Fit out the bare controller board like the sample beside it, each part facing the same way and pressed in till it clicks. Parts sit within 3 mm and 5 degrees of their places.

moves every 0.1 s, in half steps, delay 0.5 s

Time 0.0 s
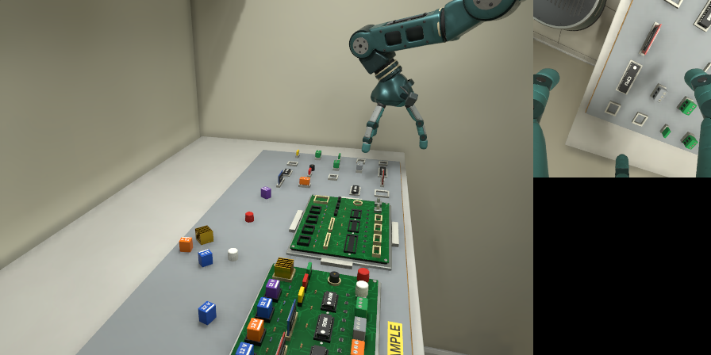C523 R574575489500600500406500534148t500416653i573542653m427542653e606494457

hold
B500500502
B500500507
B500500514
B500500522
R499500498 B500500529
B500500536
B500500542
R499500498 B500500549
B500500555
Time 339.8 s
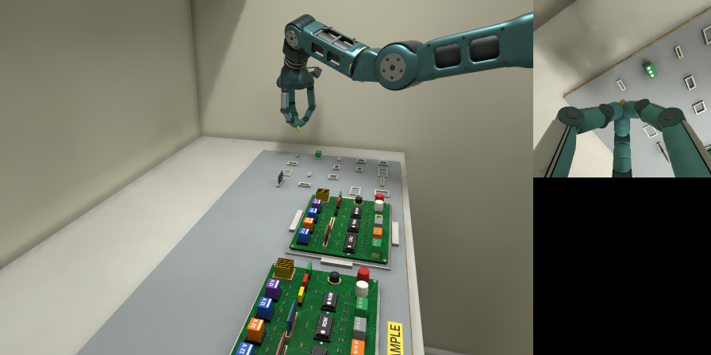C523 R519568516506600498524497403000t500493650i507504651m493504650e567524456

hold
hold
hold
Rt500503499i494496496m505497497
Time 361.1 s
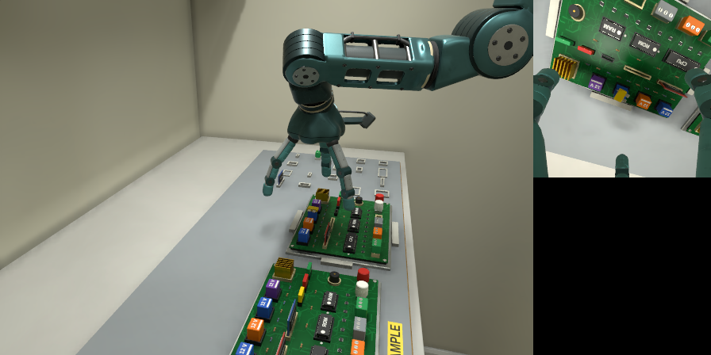C523 R520573417500600500461500408148t500418653i572542653m428541653e579511401

R423448532481540511500t500505500i490494500m510494500
R424452524477548512500t500506500i490494500m510494500
R433456512474554511500t500507500i490494500m510494500
R443462502473558509500t500508500i490494500m510494500
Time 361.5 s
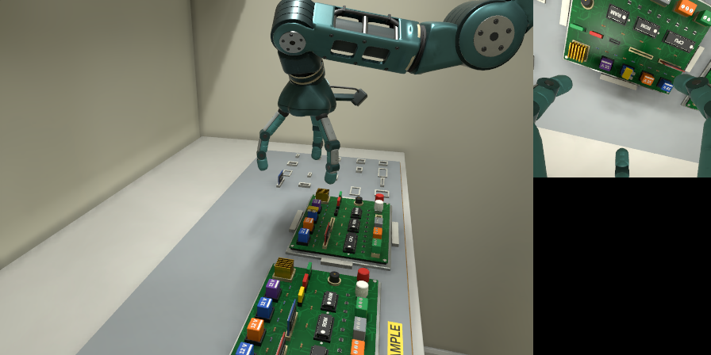C523 R513561422494600495453493412120t500432652i559534653m441534653e573507405

R454468490471560506500t500508500i490494500m510494500
R463470485470560504500t500508500i490494500m510494500
R472474477469558500500t500508500i489494500m510494500
R476478475468558498500t500509500i489494500m511494500
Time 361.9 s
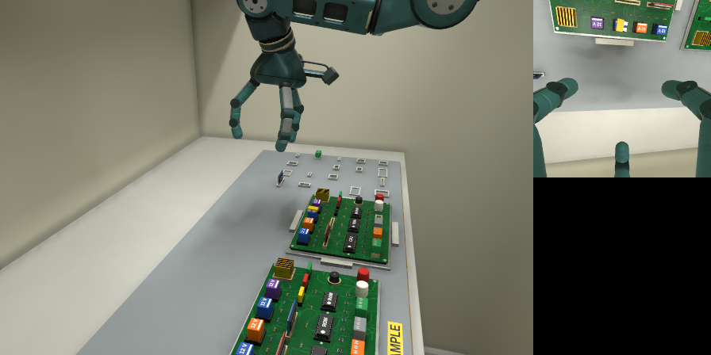C523 R497551426483597484429477434098t500439653i548527653m452528653e559491413

R479480473467558496500t500512500i489494500m511494500
R484484473465556495500t500512500i489494500m511494500
R486484473463554492500t500512500i495497500m505497500
R491486473462554490500t500512500i495497500m505497500
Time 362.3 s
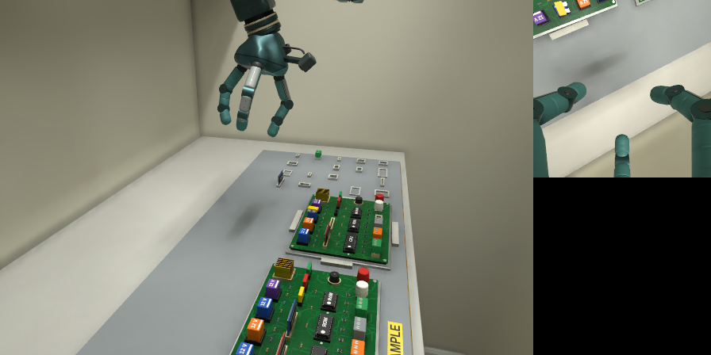C523 R489545423471592474410465475073t500448653i536521653m464521653e553480419

R492484475462554488500t500512500m504498500
R497490476460552484500t500502499i495497498m505497498
R499488479458548483500t500504498i491495497m509495497
R507490484456548482500t500504500i499500500m501500500
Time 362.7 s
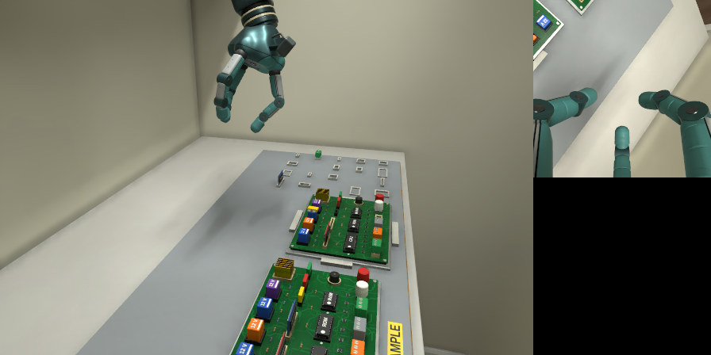C523 R485541417463586466407468521046t500462653i524514653m475514653e553477423

R516490488456546482500t500505500i498499500m502499500
R525492492454544478500t500505499i497498499m503498499
R538494498453540477500t500501501i503502501m497502501
R550494505452538475500t500500501
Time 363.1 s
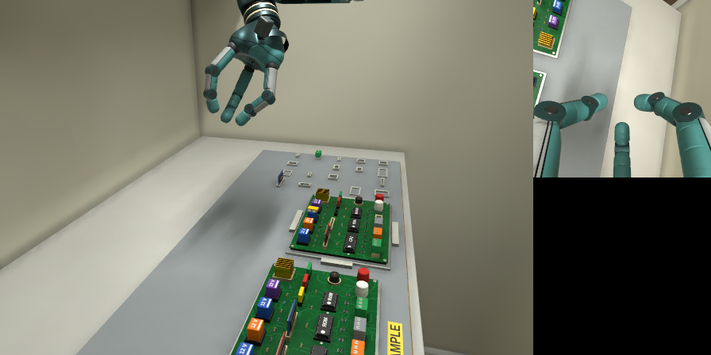C523 R483538412457580458420489559033t500471652i519511651m481511651e556481426

R564494510450536471500
R573494517451532469500
R581496522449528465500
R581498526450524462500
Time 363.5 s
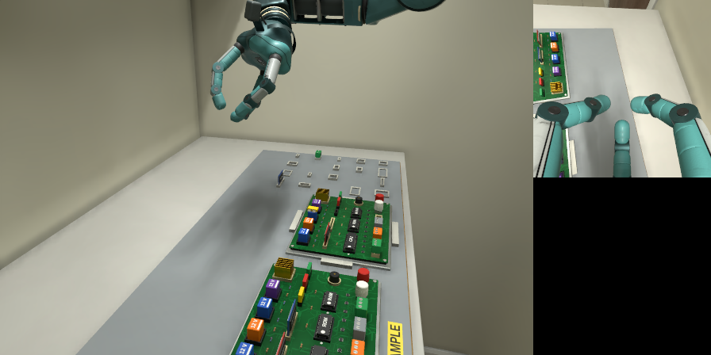C523 R488536410454572448444521580025t500477651i517510651m483510651e565493428

R579500527451522461500
R572502527453520460500
R561506520455516459500
R547508512459512462500
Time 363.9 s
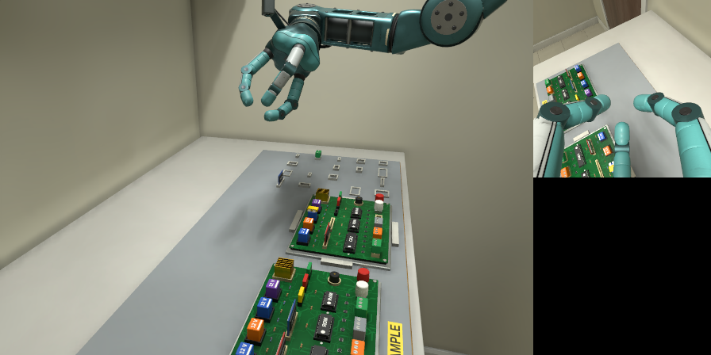C523 R502535413455562436471558576032t500476653i521512653m479512653e580506430

R530508503469510472500
R516510500479508480500
hold
hold
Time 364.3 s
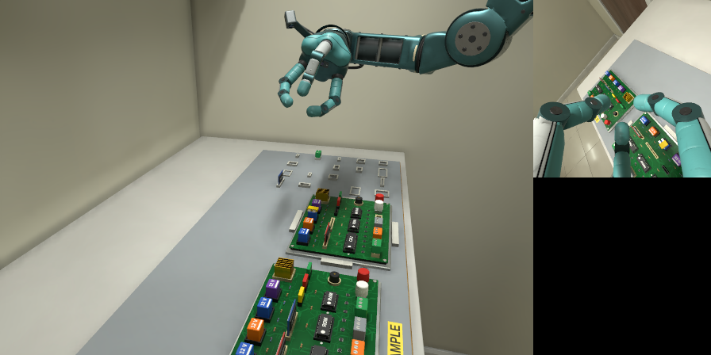C523 R517535418460550423501584554032t500476653i521512653m479512653e591512430

R500500500500500500500
R500500500
hold
R500506500
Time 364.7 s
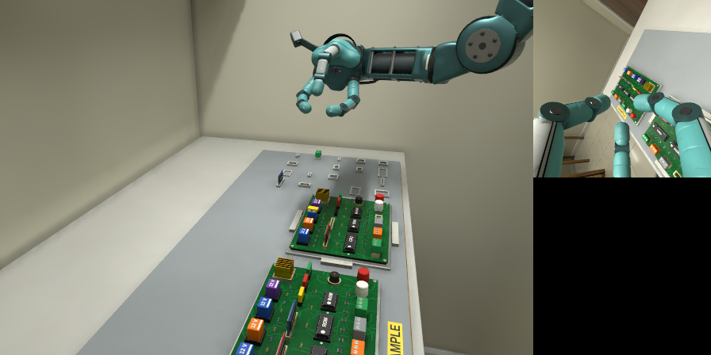C523 R522536418463542417517591538032t500476653i521512653m479512653e595514430

R500516500e500516500
R500530500e500534500
R500542500e500546500
R500552500e498544501
R500556500e497542502
R500550500e498542501
